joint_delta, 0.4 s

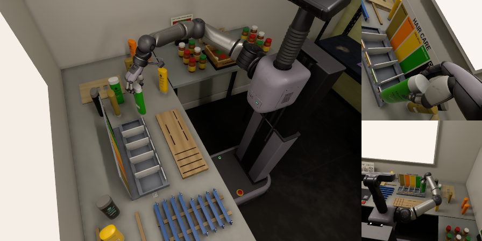R joints 106 62 85 87 -85 -63 3, 577 -246 251, -2 0 -100, 92 38 -2, 28, tips 13 18 104, 20 59 106, 6 59 105, -8 35 48. Torso joints 809. Base. Camera 677 472 955, -24 -55 -80, -92 39 1

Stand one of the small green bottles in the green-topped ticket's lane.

R500283473356368489793485t503528491i498485496m499485494r500501499 B500500500
